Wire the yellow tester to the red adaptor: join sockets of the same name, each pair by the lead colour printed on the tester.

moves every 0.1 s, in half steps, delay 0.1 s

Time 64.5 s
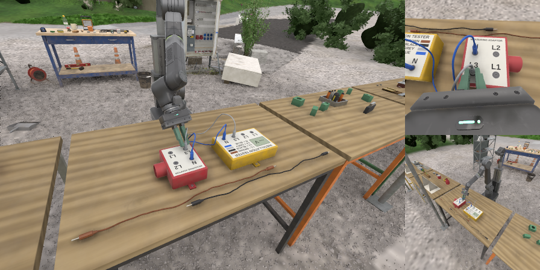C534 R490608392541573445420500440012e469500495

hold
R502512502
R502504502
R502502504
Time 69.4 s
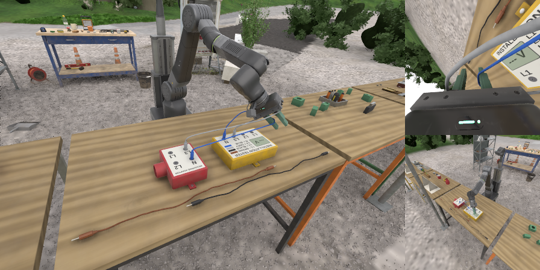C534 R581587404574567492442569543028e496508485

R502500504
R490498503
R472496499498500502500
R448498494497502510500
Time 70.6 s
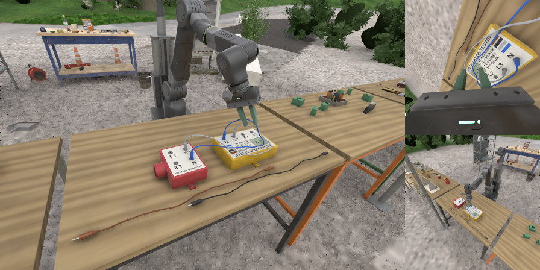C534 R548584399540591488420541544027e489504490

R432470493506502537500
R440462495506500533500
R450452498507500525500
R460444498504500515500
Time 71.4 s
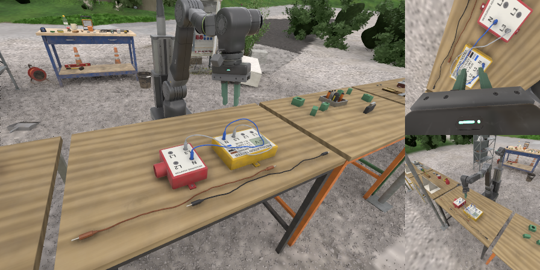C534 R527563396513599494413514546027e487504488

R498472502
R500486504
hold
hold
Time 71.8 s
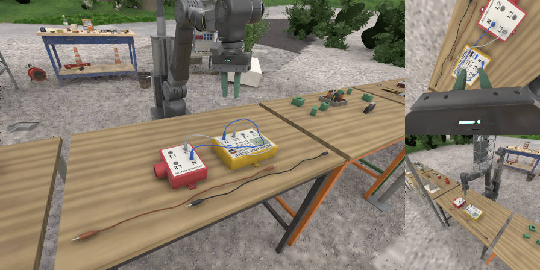C534 R527558396513599494412514546027e487504488

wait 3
R504504504
hold
hold
R506500505
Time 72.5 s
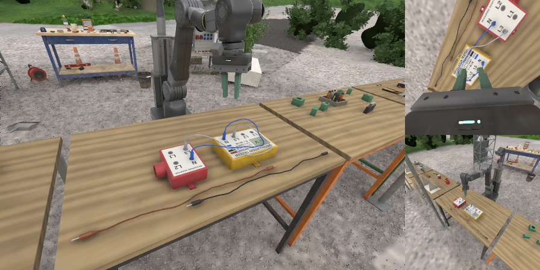C534 R527558396513599494412514546027e487504488

R527502507500504496500
R553504510499506492500
R579508511499508488500
R597510515500512486500
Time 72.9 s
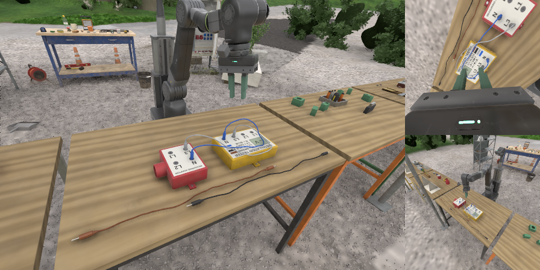C534 R535559397517598493415518549027e488505488

R607516516500512484500
R609520516502512480500
R607522516504514478500
R605524516506514481500
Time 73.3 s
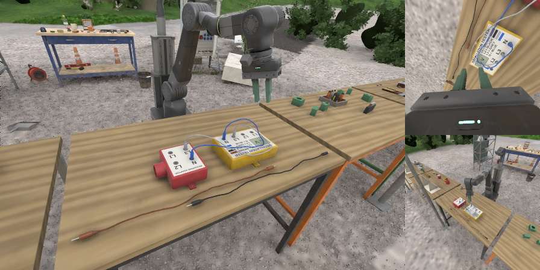C534 R558562399529596492423528557027e495507487

R605526516508514479500
R607528516510512479500
R605528518512512479500
R603530517515512477500
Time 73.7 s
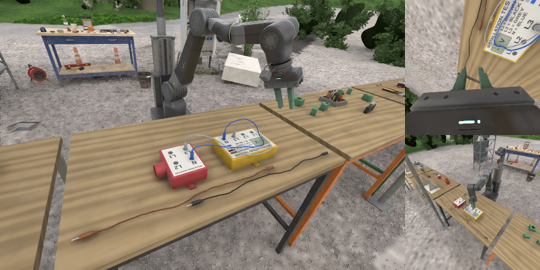C534 R582568402542591496434534567027e504511484

R601532517517512478500
R601534517518512480500
R601536519520510480500
R599540519524510481500
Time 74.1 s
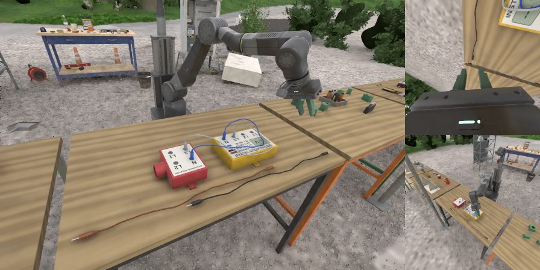C534 R604575405555583503446533577027e513518480

R597544517526510483500
R595548517528508483500
R589554518528506485500
R583562517530506487500
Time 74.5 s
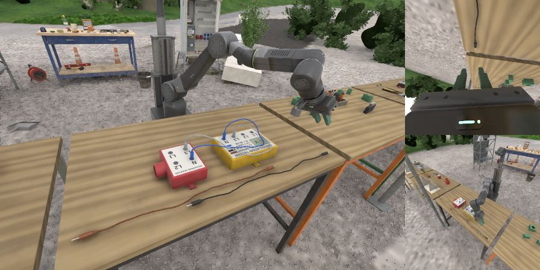C534 R625584409566574515455523586027e524530474

R575570516532506487500
R565578513529504489500
R547582511525502493500
R531580509521502494500
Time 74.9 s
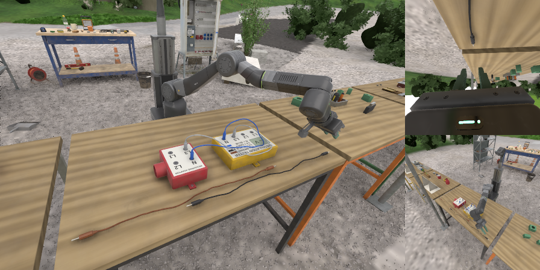C534 R641600411572564528459506591027e535547466

R515564506
R506548505504500498500
R502526504
hold
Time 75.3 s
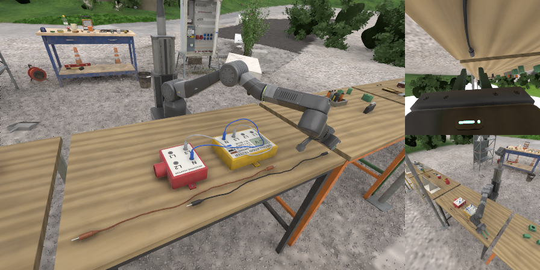C534 R644613412573560533460500591027e539556462

hold
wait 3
R498500504
hold
hold
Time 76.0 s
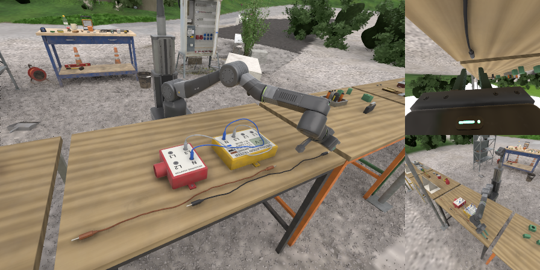C534 R643613412573560533460500591027e539556462

hold
R502522504498502502500
R503544506
R503548506500502500500
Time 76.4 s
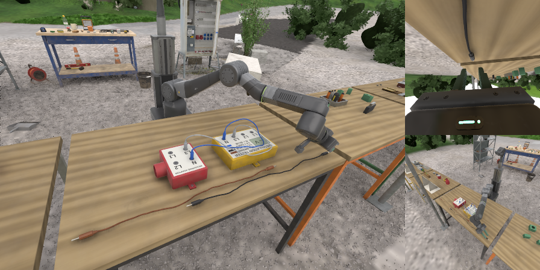C534 R643616412573561531460500592027e539556462

R502542502
R500530502
R500518504
R500508504
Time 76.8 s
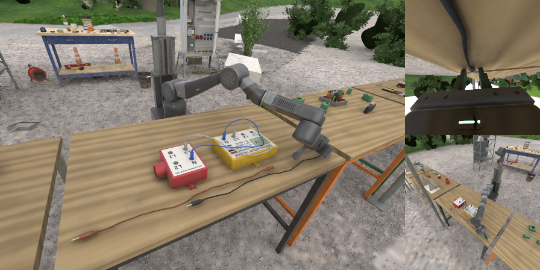C534 R644624412574560531461500592027e540559462

hold
R502504502500500502472
hold
hold
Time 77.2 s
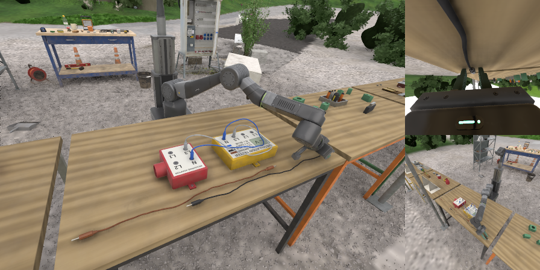C534 R644624412573560531461500592027e540559462

hold
hold
hold
hold
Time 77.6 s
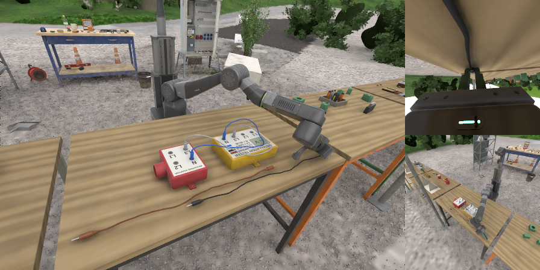C534 R644624412573561531461500592011e540560462

R499504506
hold
hold
R502504504500500500500
R502500504
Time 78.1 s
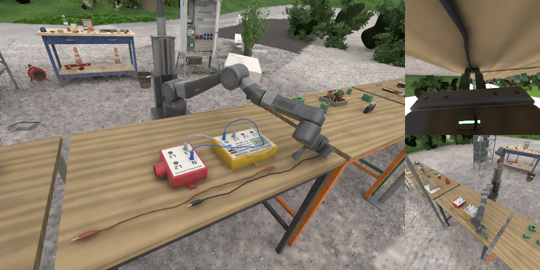C534 R644624412573560531461500592011e540559462

R502478504498500500500
R502450504492500499500
R500424500480500498500
R498410500468500496500
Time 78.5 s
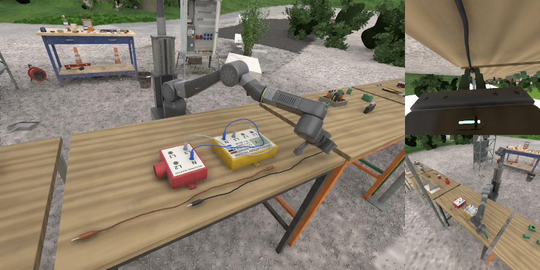C534 R644617412574561528461504592011e539556463

R492408499462500498500
R488416501462500500500
R482424500462498502500
R476428501461498504500
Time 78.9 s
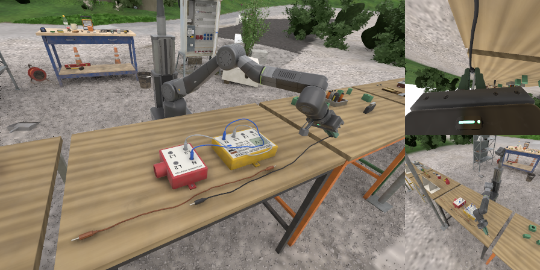C534 R642597412575566511461530587011e534541472

R467434504461496506500
R463438506463496510500
R457446505464496512500
R451452509464496512500
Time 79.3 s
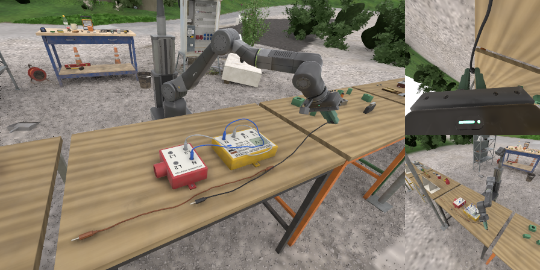C534 R634582412571570493456551574011e527528481

R445460510464496514500
R439466509466494516500
R434474511468494519500
R432478513468494521500
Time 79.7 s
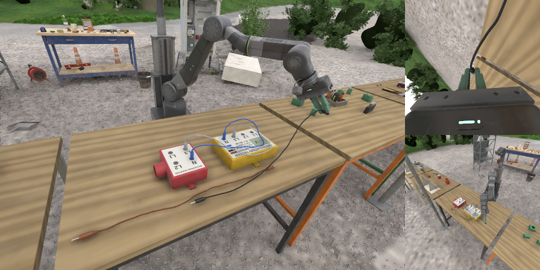C534 R621573413564574477447563557011e518517490

R432484513469492523500
R428490512471492523500
R426496514471492525500
R424498516473492527500
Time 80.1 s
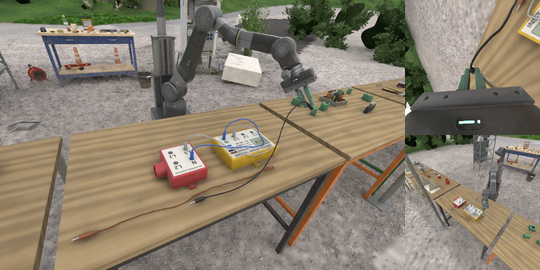C534 R605570415553576463433564538011e508508498

R424502514475492527500
R422504514477492530500
R422508515479490530500
R420510517480490532500
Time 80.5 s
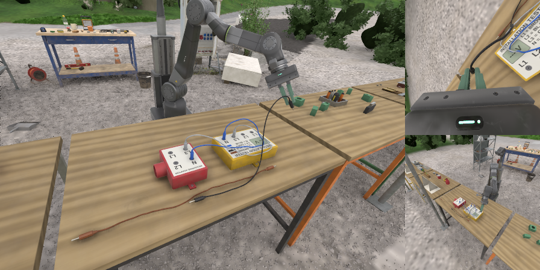C534 R588570418539578452419554521011e498503505

R416514517482490532500
R414518517482490532500
R412526516484490534500
R413538519488492535500
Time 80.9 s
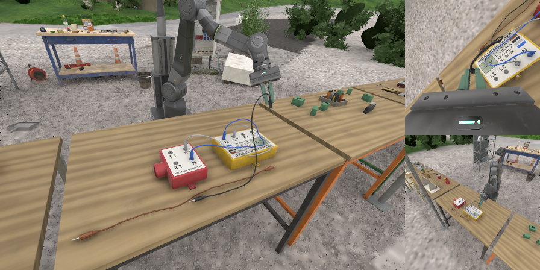C534 R568573421525579443406535508011e489499511

R424558518490492535500
R436576513492490535500
R461590508496492532500
R485590504497494526500
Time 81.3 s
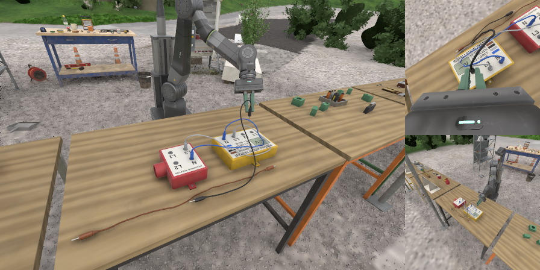C534 R553587424508579439400509499011e485498513

R498574504498496516500
R500552504
R502528504
hold
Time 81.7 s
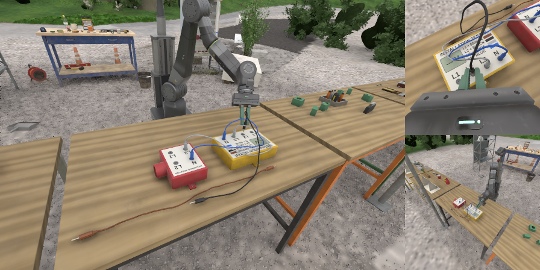C534 R551601424501579439400499497011e494501508

hold
hold
hold
hold
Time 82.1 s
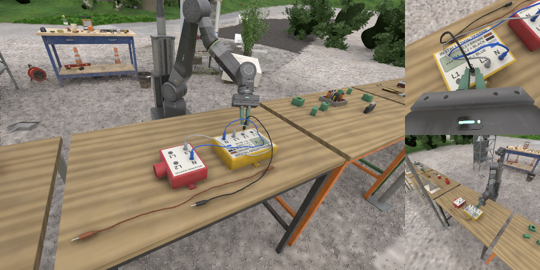C534 R552601424502579439400500497011e494501508

R500506504
R500510504
R502514502
R502514502
